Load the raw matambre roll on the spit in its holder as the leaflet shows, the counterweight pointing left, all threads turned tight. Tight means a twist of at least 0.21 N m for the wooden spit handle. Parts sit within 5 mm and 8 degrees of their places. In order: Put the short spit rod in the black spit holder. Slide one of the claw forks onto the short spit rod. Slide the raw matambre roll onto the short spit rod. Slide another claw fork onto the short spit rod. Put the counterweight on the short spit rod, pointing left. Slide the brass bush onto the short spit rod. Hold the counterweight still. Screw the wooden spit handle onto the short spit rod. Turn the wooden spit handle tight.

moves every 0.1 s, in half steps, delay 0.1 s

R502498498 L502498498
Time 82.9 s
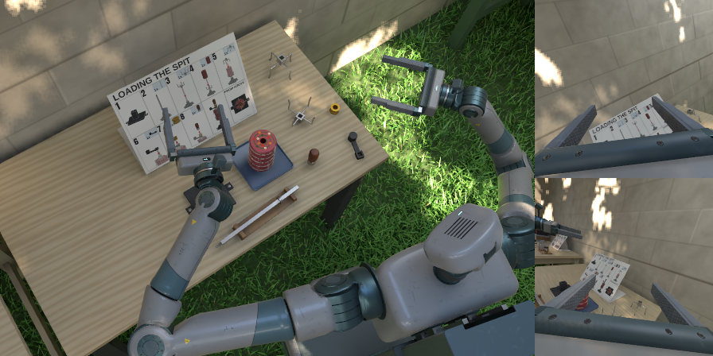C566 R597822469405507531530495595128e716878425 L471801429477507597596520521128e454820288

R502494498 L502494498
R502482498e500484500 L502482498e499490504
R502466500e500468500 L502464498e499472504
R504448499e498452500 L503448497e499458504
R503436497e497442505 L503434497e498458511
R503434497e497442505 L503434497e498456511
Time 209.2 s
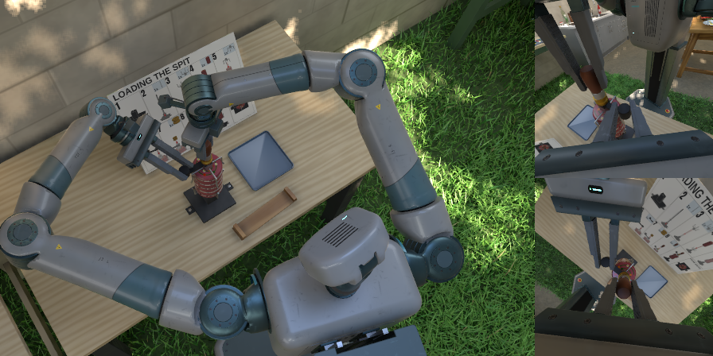C566 R478816407500600501547500588031e563743417 L468828396576557471464500407026e392780335

R503498495498634500500
R503498495498634500500
R503498497498634500500
R503498497498634500500
R503498497498634500500
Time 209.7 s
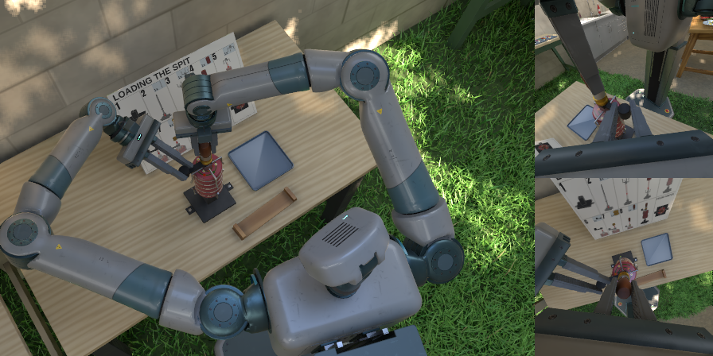C566 R478816407500600501600500497031e563731409 L467828396576558471464499407026e392780335

R503498495498634500500
R503498495500634500500e482460453
R502498498500634500500
R502498498500626500500
R502498498500590500500
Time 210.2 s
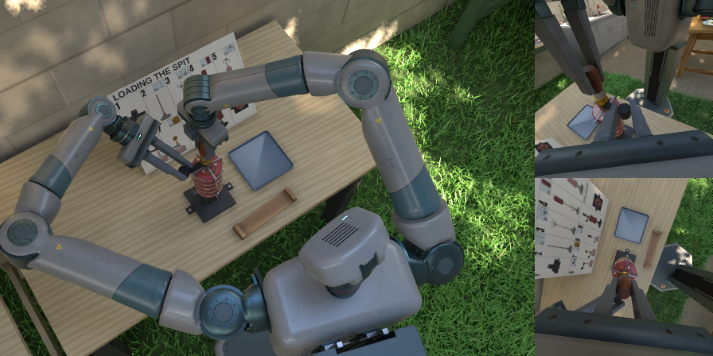C566 R478816407500600500560500420031e561723401 L467828396576558471464499407026e392780335

R503498497500548500516
hold
hold
hold
R504498499500492500500
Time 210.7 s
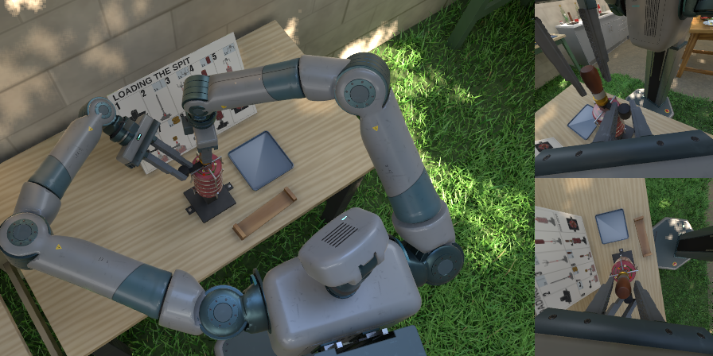C566 R478816406500600500523500403047e559720397 L467828397576558471465499406026e392780335

R504498499500454500500
R504498499500412500500
R504498499500380500500
R502498500500368500500
R502498498500366500500
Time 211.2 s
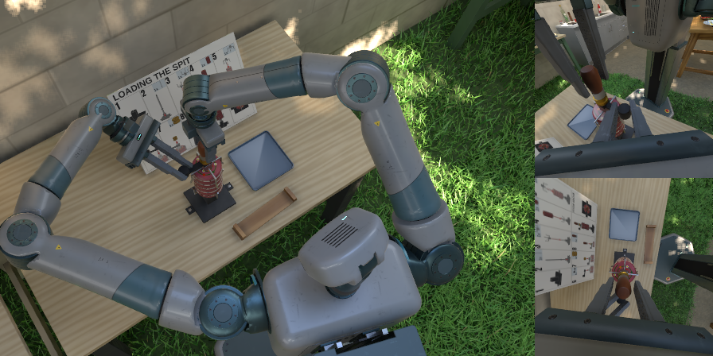C566 R479816407500600500560500420047e561724402 L467828396576558471465499406026e392780335

R502498498500366500500
R503498497500366500500
R503498497500366502500
R503498497500366502500e501544533
R503498497500366500500
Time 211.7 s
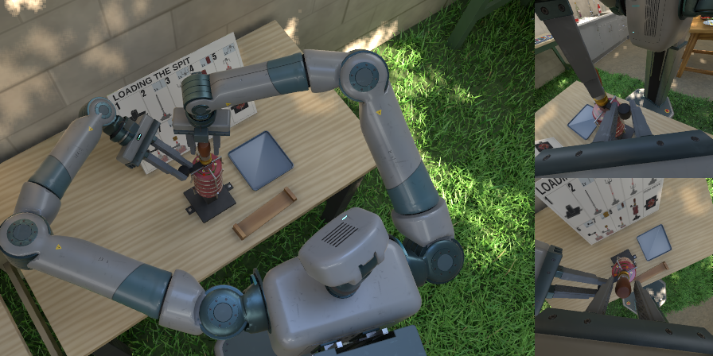C566 R478816407500600500600500508047e563734411 L467828396576558471465499406026e392780335

R503498497500366500500
R503498497500366500500
R502498500500366500500
R504498499500366500500
R502498498500366502500
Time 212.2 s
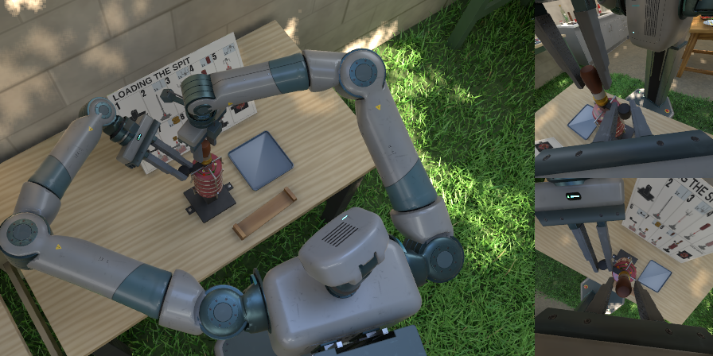C566 R478816407500600500546500589047e563743417 L467828396576558471465499406026e392780335

R503498497500366502500
R503498497500364500500
R504498499500364500500e492534510
R502498498500366500500
R502498498500366500500
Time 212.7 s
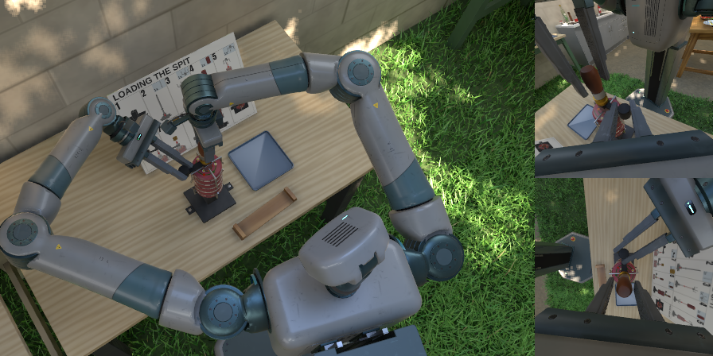C566 R479816407500600500450500586047e563751421 L467828397576558471465499406026e392780335

R503498497502366500500
R503500497500366500500
R503500497500366500500
R503498497500366500500
R503498497500364500500
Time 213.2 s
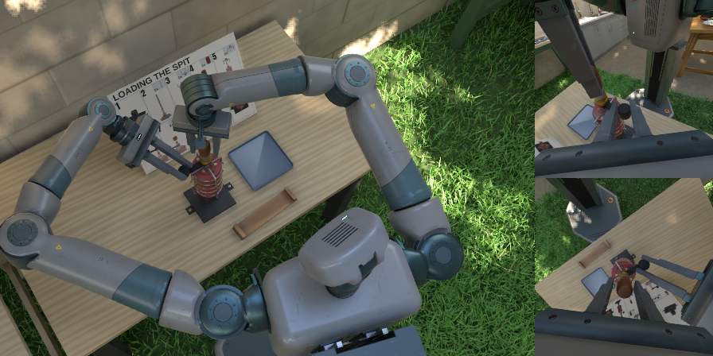C566 R478816407500600500400500494047e561759423 L467828397576558471465499406026e392780335

R503498497500372500500
R503498497500410500500
hold
R502498500502484502500
R502498500502496502460
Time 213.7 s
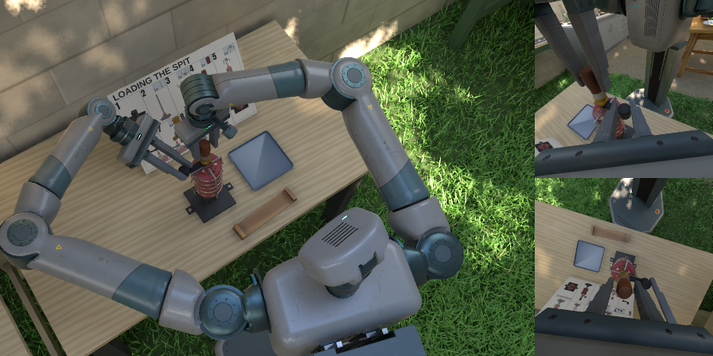C566 R478816407500600500427500431047e561763424 L467828397576558471465499406026e392780335

R503498497500500500460
R503498497500502500469
hold
hold
hold
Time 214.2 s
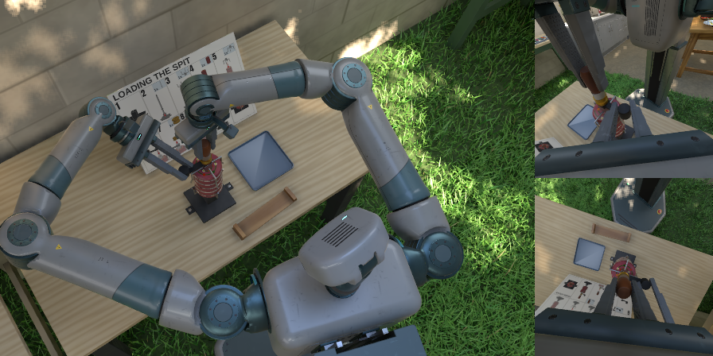C566 R478816407500600500428500431030e561763424 L467828397576558471465499406026e392780335

R504498499500544500500
R504498499500588500500e501482496
R504498499500620500500
R503498497500628500500
R503498497498630500500
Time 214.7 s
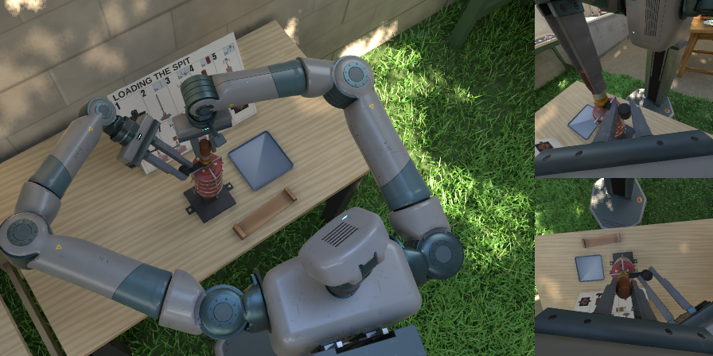C566 R478816407500600501401500483030e561759423 L467828397576558471465499406026e392780335

R503498497498632500500
R504498499498632500500
R503498497498632500500e502470489
R503496497498632500500
R503496497498632500500
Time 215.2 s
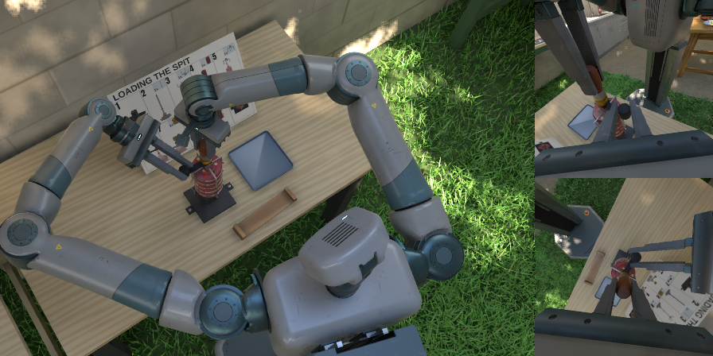C566 R478816407500600500424500565030e562754422 L467828397576558471465500406026e392780335

R503496497498632500500
R503496497500632500500
R503496497500632500500
R503496497500632500500
R503496497500632500500
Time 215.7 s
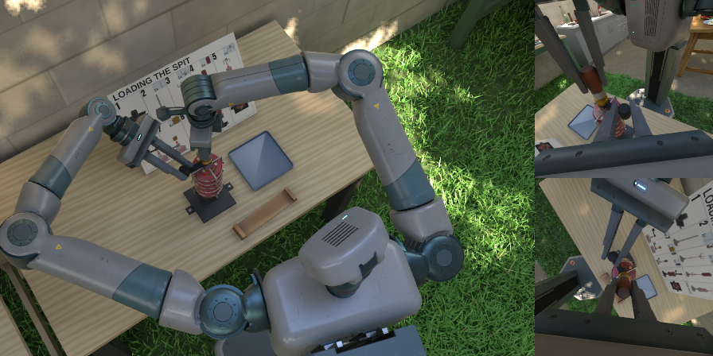C566 R478816407500600500513500599030e563747419 L467828397576558471465500407026e392780335

R503496497498634500500e497462478
R503496497498632500500
R503496495500632500500
R503496495500632500500
R503496495500632500500
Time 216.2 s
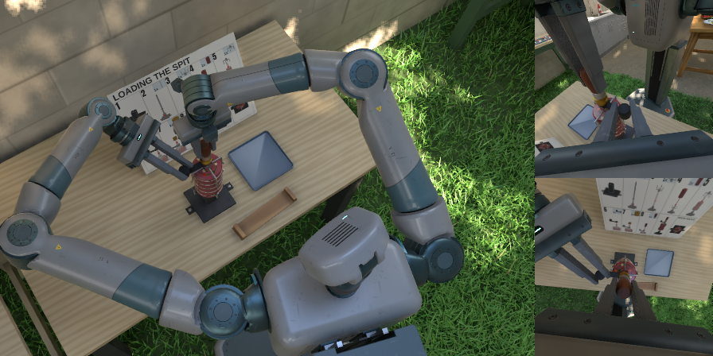C566 R478816407500600500590500544030e563738414 L467828397576558471465500406026e392780335

R503496497498632500500
R503496497498632500500
R503496497498632500500
R503496497500632500500
R503496497500632500500
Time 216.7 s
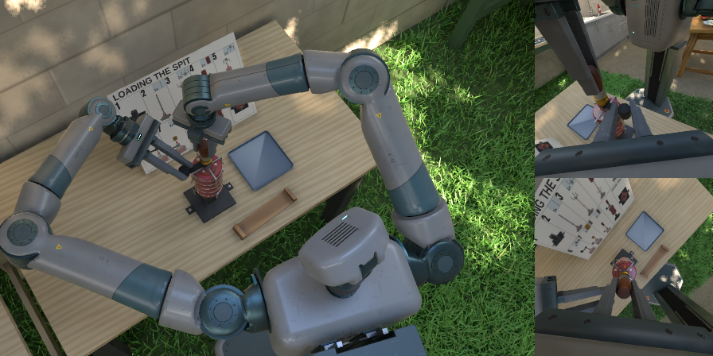C566 R478816407500600500586500449030e562729407 L467828396576558471465499406026e392780335

R503496497500626500500
R504496499500588500500
R504496499500546500500
hold
hold
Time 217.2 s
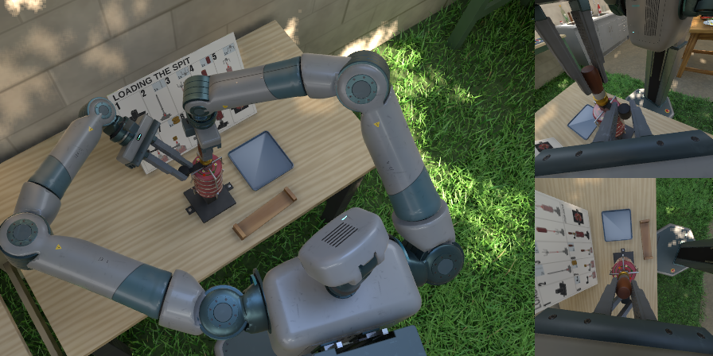C566 R478816406500600500535500406030e560722400 L467828397576558471465500406026e392780335

hold
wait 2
R503494495
hold
R503494493
hold
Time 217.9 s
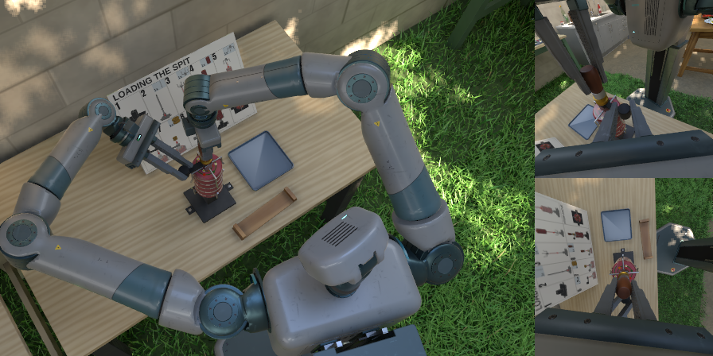C566 R478816407499600500535500406030e560722400 L467828397576558471465500406026e392780334

hold
R503494495500500500516
hold
hold
hold
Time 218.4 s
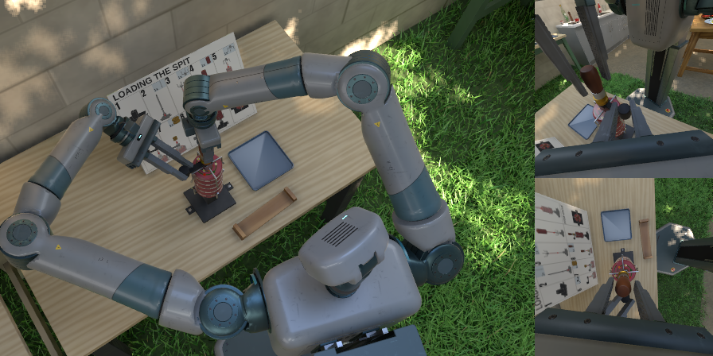C566 R478816406499600500535500406046e560721399 L468828397576558471465500406026e392780334

R503498497500478500500 L500492498500500498500
R503498497500436500500 L500494498501502496500
R504498499500400500500 L500496498503502493500
R504498499500380500500 L500498498504502491500
R504498499500374500500 L500502498506502490500
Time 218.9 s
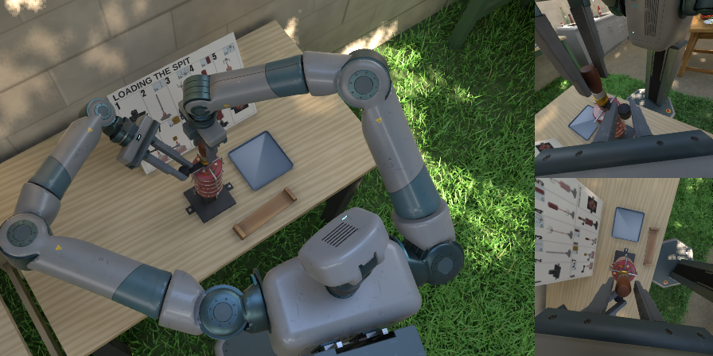C566 R478816406500600500574500433046e562726405 L467828397578556471464501407026e392781334

R502498500500374500500 L500504498508502490500
R502500500502374500500e501544533 L500506500508500490500
R502500498502374500500 L502508500508500490500
R503498497500372500500 L502506500507500494500
R503498497500372500500
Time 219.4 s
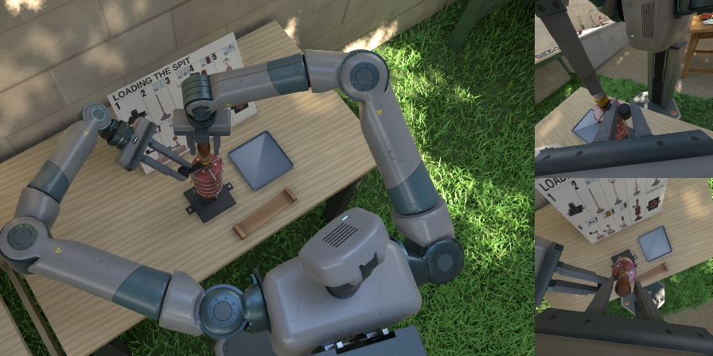C566 R478816406500600500599500512046e563733411 L467829397581552472464507407027e391783333

R504498499500372500500 L504500499504500499527
R504498499500374500500
R502498498500374500500
R502498498500374500500 L502498498
R502498498500372500500
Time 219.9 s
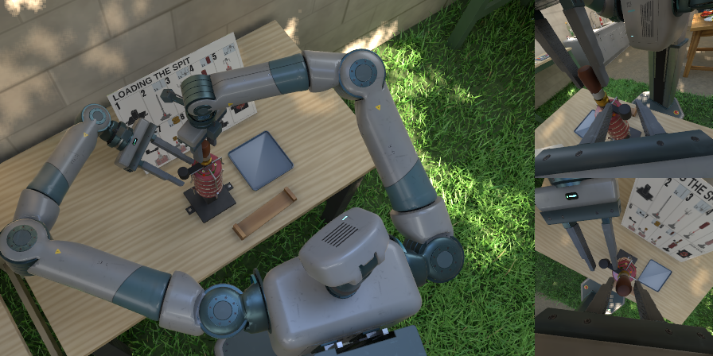C566 R478816406500600500548500588046e563743417 L467830397582551473464509407054e391784333

R504498499500372500500e495536515
R504498499500372500500
R504498499500374500500
R502498498500374500500
R503498497500374500500
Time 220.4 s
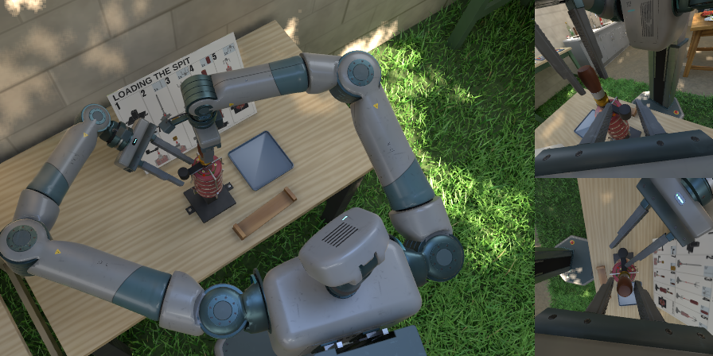C566 R479816406500600500448500585046e562752421 L467830397581552473464509407054e391784333

R502498498500372500500
R503498497500372500500
R502498500500396500500
R502498498500436500500
hold
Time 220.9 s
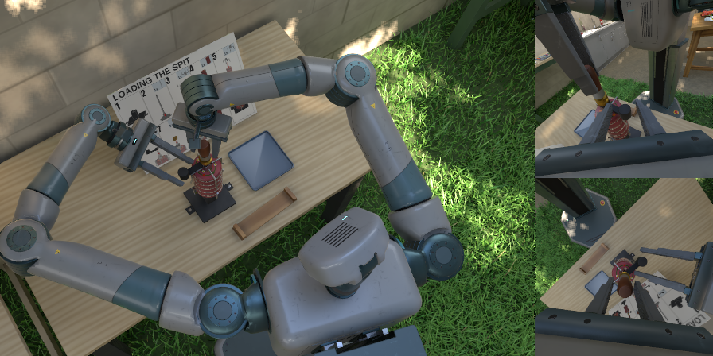C566 R478816406500600500403500523046e562757423 L467830397581552473464509407054e391784333

R503498497
R503498497500500500460
R504498499500500500460
R504498499500500500460
R504498499500500500490
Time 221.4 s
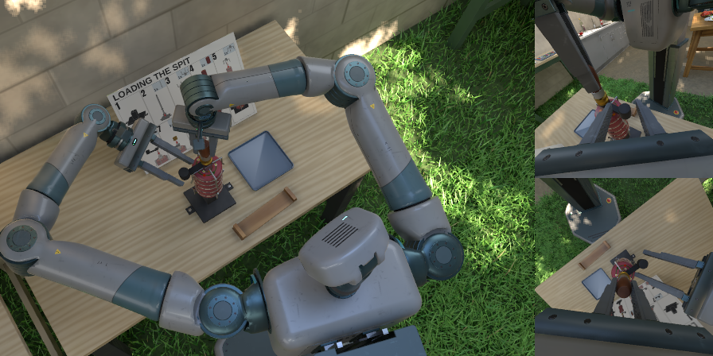C566 R478816406500600500401500517031e562758423 L467830397581552473464509407054e391784333

R503498497500526500490 L488494503
R503498497500570500490e498480492 L466486511
R503498497500610500500 L435476520
R502498498500632500500 L410468530
R502498498500640500500 L404466531
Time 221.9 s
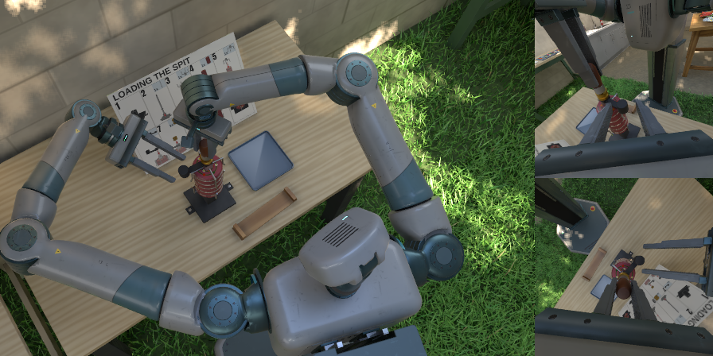C566 R478816406500600500416500555031e562755422 L459827399582551474464509407054e391784333

R504498499500644500500 L414470529
R508498498500644500500 L441478519
R508498498500644500500 L469486509
R507498496500644500500
R505498495500644500500e500460480
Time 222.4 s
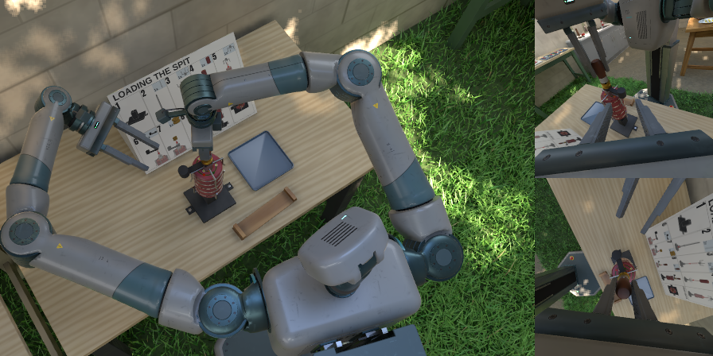C566 R478816407500600500505500600031e563748420 L444823404582551473464509407054e392783336

R503496493500642502490
R503496493500642502490
R503496493500642500490
R501496494500644500490
R501496496500644500500
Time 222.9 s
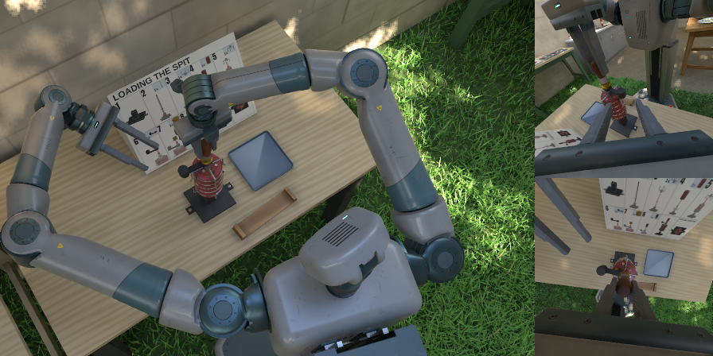C566 R479816406500600500593500537031e563737414 L444823404581552473464509407054e392783336

R499496496500644500500
R502496498500644500500e489454459
R502496500500644500500
R502496500500618500500
R504496499502574500500 L504498499
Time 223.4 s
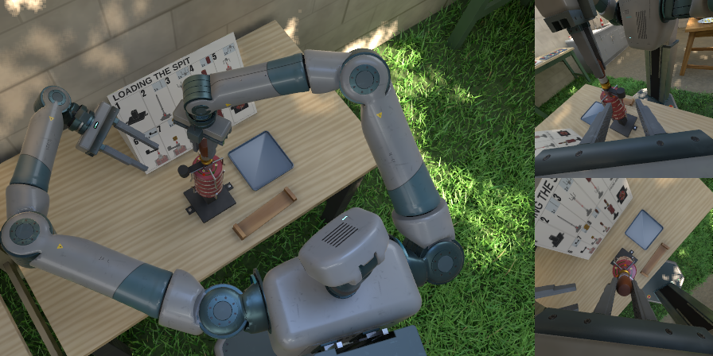C566 R478816406500600500585500447032e562729408 L444823404581551473464509407054e392783336

hold
hold
R506496499500504500500
hold
hold
hold
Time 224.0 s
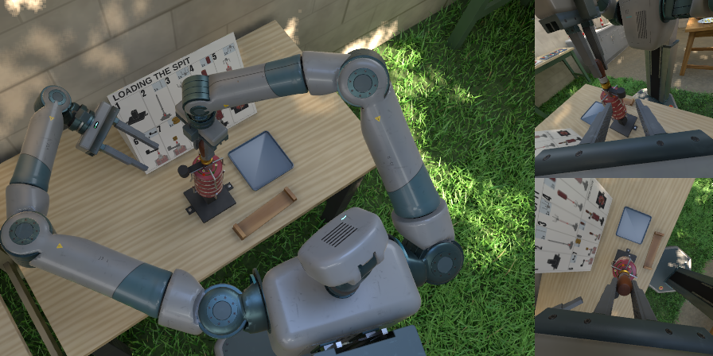C566 R478816406500600500571500430030e561726404 L444823404581552473464509407054e392783337

L506496499
hold
hold
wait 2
R506496499500530500500
R508496498500554500500
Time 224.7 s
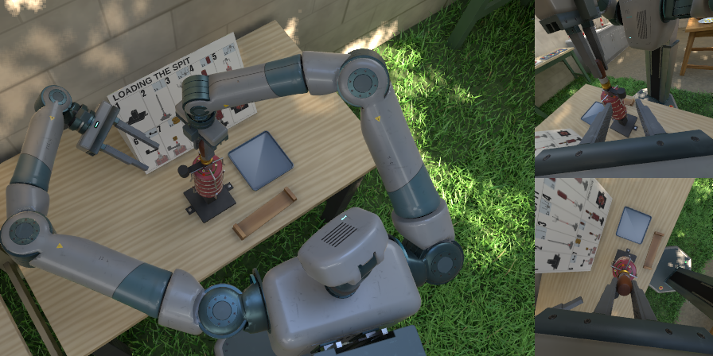C566 R478816406500600500571500430030e561726404 L445823404581552473464509407054e392783337

R508496498500554500500
hold
hold
hold
hold
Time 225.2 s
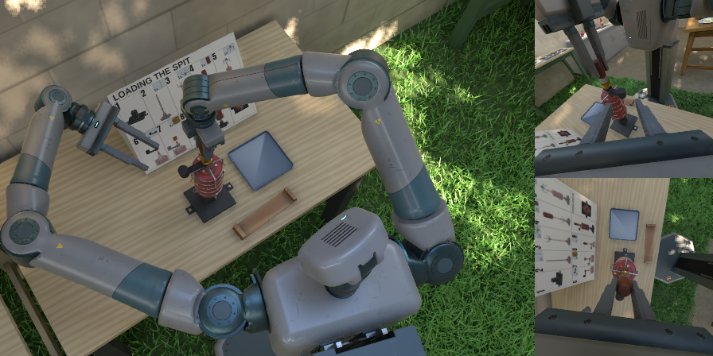C566 R478816407500600500551500414031e561723402 L445823404581552473464509407054e392783337

R505496495500524500500
R505496495500544500500
R505496495500542500500
R505496497500526500516
hold
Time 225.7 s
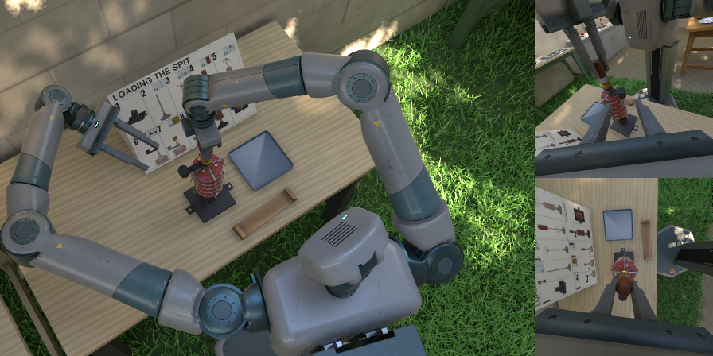C566 R478816407500600500534500406031e560722399 L445823404581552473464509407054e392783337

hold
hold
R502500498500496500500
R502500498500472500500
R502500498500444500500
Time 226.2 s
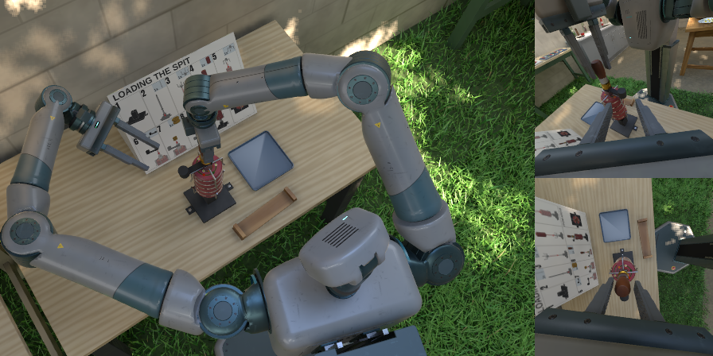C566 R479816406500600500533500406047e560722400 L445823404581552473464509407054e392783337

R504498499500422500500
R504498499500420500500
R502498500500442500500
R502498498500470500500
hold
